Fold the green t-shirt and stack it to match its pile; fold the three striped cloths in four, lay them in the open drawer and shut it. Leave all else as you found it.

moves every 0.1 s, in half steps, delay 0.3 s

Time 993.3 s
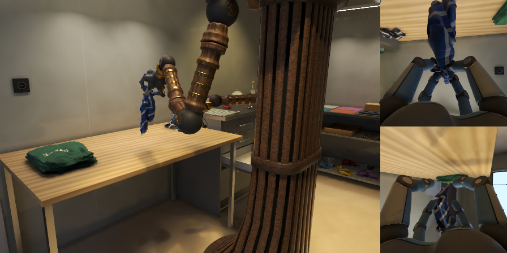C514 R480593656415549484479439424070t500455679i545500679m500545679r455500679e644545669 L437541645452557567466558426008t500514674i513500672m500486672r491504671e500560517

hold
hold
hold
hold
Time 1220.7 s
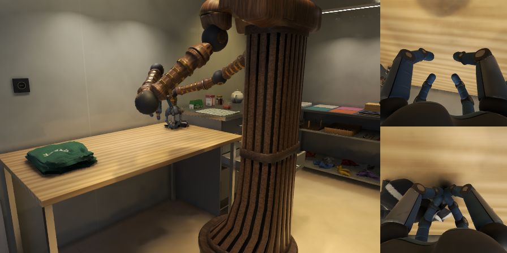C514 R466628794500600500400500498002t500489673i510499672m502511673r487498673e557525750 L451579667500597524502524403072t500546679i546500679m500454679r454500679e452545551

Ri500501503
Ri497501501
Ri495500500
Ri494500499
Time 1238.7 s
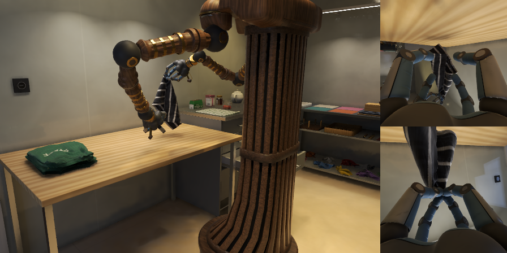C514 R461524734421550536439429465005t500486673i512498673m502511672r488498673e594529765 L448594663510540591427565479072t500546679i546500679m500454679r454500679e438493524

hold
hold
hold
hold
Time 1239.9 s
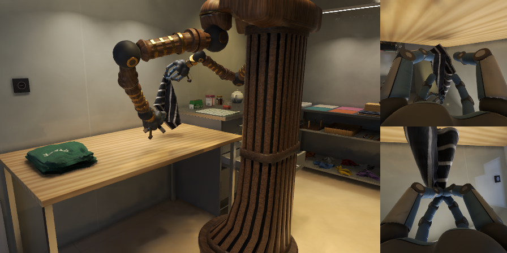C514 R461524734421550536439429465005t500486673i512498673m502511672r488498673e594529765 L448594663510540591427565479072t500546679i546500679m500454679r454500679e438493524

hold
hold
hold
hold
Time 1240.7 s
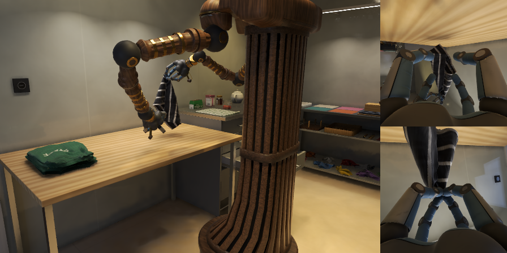C514 R461524734421550536439429465005t500486673i512498673m502511672r488498673e594529765 L448594663510540591427565479072t500546679i546500679m500454679r454500679e438493524

hold
hold
hold
hold
hold
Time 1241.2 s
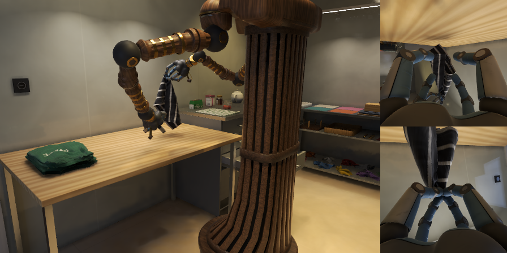C514 R461524734421550536439429465005t500486673i512498673m502511672r488498673e594529765 L448594663510540591427565479072t500546679i546500679m500454679r454500679e438493524

hold
R504496498500488500500
R506494495500476500500
R511492495500474500500
R509492494500472500500
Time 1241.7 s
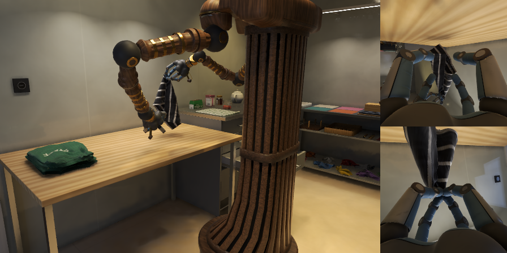C514 R461524734421550536439429465005t500486673i512498673m502511672r488498673e594529765 L448594663510540591427565479072t500546679i546500679m500454679r454500679e438493524

R506492495500472500500
R506492495499472502500e542474517
R507492493499472502500e541468519
R507492493500472500500
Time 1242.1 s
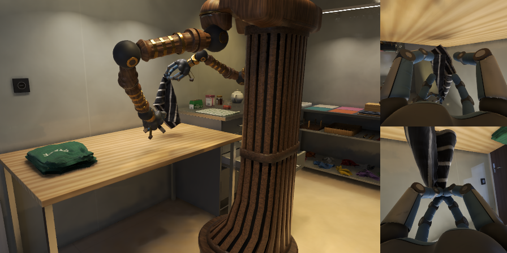C514 R461523732416550520446429454005t500486674i512498673m502510672r488498673e603527768 L448594663510540591427565479072t500546679i546500679m500454679r454500679e438493524

R506492495500472500500m498470476
R508492496500472500500
R508492496500472500500
R506492495499472502500
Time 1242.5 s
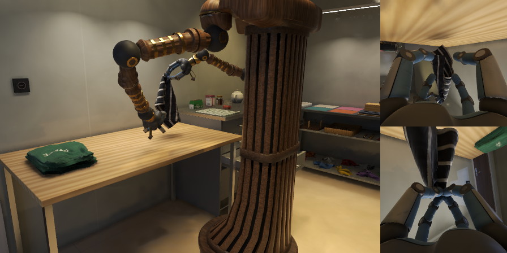C514 R462522730414550503457429444005t500485674i512498673m502510672r488498673e611520772 L448594663510540591427565479072t500546679i546500679m500454679r454500679e438493524

R506492495499472502500
R506492495500474500500
R506492495500474500500
R505492493500472500500
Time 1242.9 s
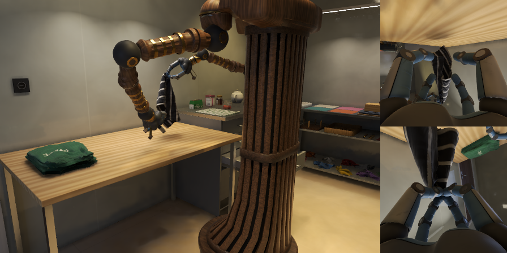C514 R463520728415550485470429436005t500485674i512498673m502510672r488498673e617512775 L448594663510540591427565479072t500546679i546500679m500454679r454500679e438493524

R505492493500472500500
R505492493500474500500
R505492493500474500500e484500501
R505492493500472500500e477508498
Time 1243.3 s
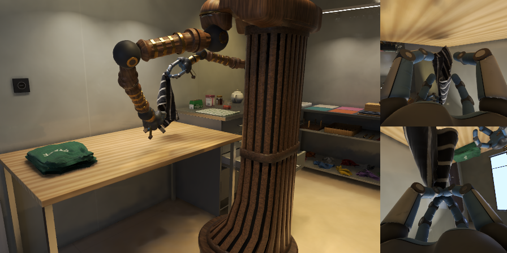C514 R463519727419550470482429432005t500485674i512497673m502510672r488498673e618503778 L448594663510540591427565479072t500546679i546500679m500454679r454500679e438493524

R505492493500472500500e471514496
R505492493500474500500
R503494495500484500500
hold
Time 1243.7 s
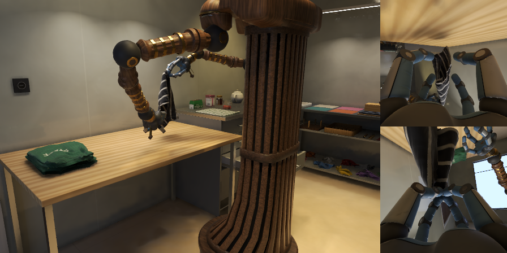C514 R464518725428550452498429429005t500485674i512497673m502510672r488498673e615502779 L448594663510540591427565479072t500546679i546500679m500454679r454500679e438493524

hold
hold
hold
hold
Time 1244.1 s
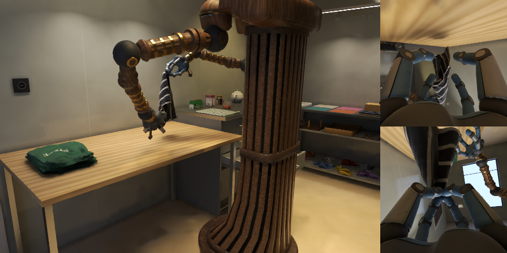C514 R464517723435550444506429430005t500485674i512497673m502510672r488498673e612504778 L448594663510540591427565479072t500546679i546500679m500454679r454500679e438493524

hold
hold
hold
hold
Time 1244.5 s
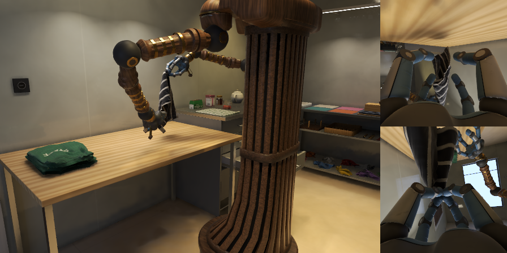C514 R464517723434550444506429430005t500485674i512497673m502510672r488498673e612504778 L448594663510540591427565479072t500546679i546500679m500454679r454500679e438493524

hold
hold
hold
hold
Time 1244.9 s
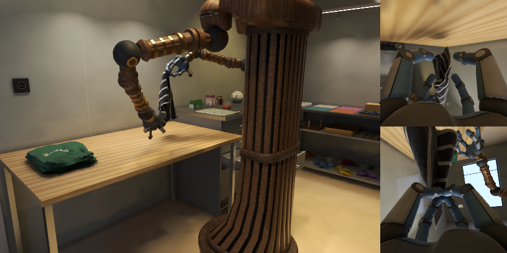C514 R464517723434550444506429430005t500485674i512497673m502510672r488498673e612504778 L448594663510540591427565479072t500546679i546500679m500454679r454500679e438493524

hold
hold
hold
hold
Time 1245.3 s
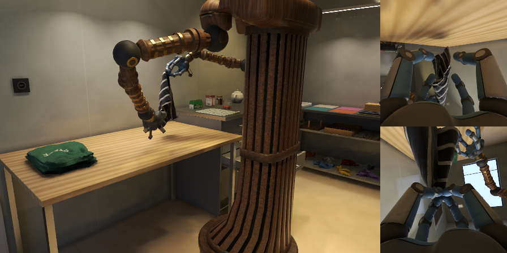C514 R464517723434550444506429430005t500485674i512497673m502510672r488498673e612504778 L448594663510540591427565479072t500546679i546500679m500454679r454500679e438493524

hold
hold
hold
hold
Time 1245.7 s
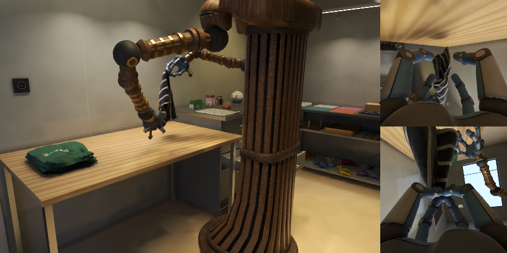C514 R464517723434550444506429430005t500485674i512497673m502510672r488498673e612504778 L448594663510540591427565479072t500546679i546500679m500454679r454500679e438493524

hold
hold
L490502515499512502500t500499500m500501500r501500500
L476504530497526500500m499500500e424432625
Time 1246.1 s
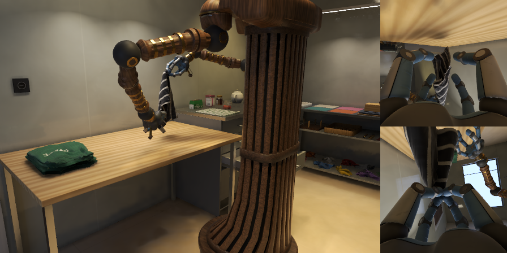C514 R464517723434550444506429430005t500485674i512497673m502510672r488498673e612504778 L448594663510540591427565479072t500546679i546500679m500454679r454500679e438493524

L472506539497530500500t500496499i495500499m500505499r505500499e430434637
L475506539497530500500t500499500i498500500m500501500r501500500e453462614
L475502536499530502500t500497499i496500499m500504499r504500499e469480596
L476502534499528502500t500501500i501500500m500499500r500501500e476492589
